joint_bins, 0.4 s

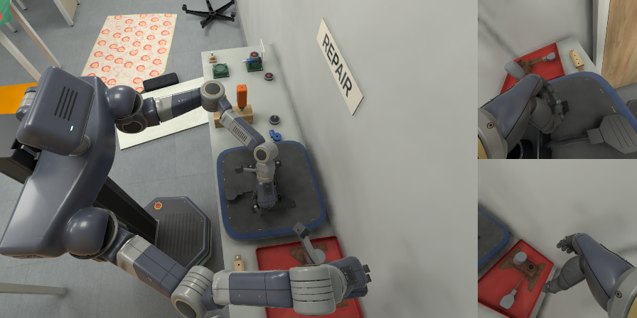R joints 26 98 -28 37 48 -94 -13, 677 -318 360, 0 1 -100, 98 21 0, 88, tips 15 -5 124, 20 98 126, 4 98 125, -13 99 122, -28 99 105. L joints 16 85 -95 63 122 -57 -34, 517 -58 88, -25 -10 -96, -27 96 -3, 1, tips 18 -34 106, 19 -56 107, 7 -43 69, -10 -41 62, -22 -40 56. Torso joints 501. Base. Camera 460 -374 1039, 0 49 -87, 100 -3 -2

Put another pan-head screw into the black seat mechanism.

128 128 128 128 128 128 128 235 128 128 128 128 128 128 128 128 128 128 128 128 128 128 128 128 126 128 127 127 129 127 0 128 128 128 128 128 128 128 128 128 128 128 128 128 128 128 128 128 128 128
